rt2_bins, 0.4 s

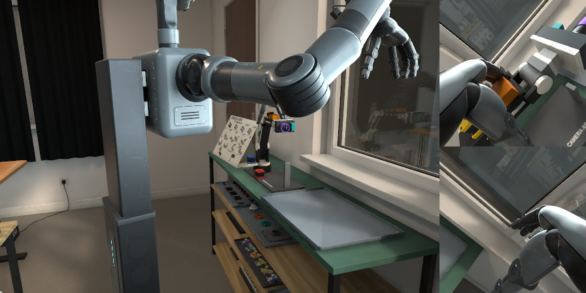R 458 -442 520, 0 0 -100, 98 -18 0, 96, tips 17 -13 122, 29 106 123, 6 107 125, -18 107 121. L 650 233 310, 0 0 -100, -84 54 0, 96, tips 17 13 122, 29 -109 122, 6 -107 125, -18 -107 121. Base. Camera -317 -932 515, 49 84 -21, 86 -51 -2

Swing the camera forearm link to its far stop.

0 128 128 128 128 128 128 0 128 128 128 128 128 128 128 128 128 128 128 128 71 167 128 128 129 82 0 128 128 128 128 130 128 128 128 128 128 128 128 128 128 128
